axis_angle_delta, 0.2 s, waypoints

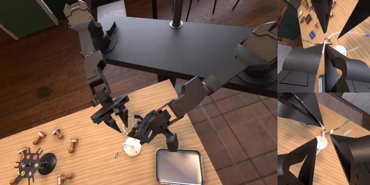R 579 -42 1002, 53 49 -69, 85 -32 42, 30. L 594 2 1005, 52 -64 -56, -71 4 -70, 3. Camera 615 123 1495, -35 -28 -90, -33 93 -16

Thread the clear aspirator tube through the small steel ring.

right position: -2.4 -1.1 2.1; rotation: 0.41 0.47 0.78 0.5
left position: 0.1 1.0 -0.4; rotation: -0.75 0.66 -0.02 0.3; gripper: 0.0
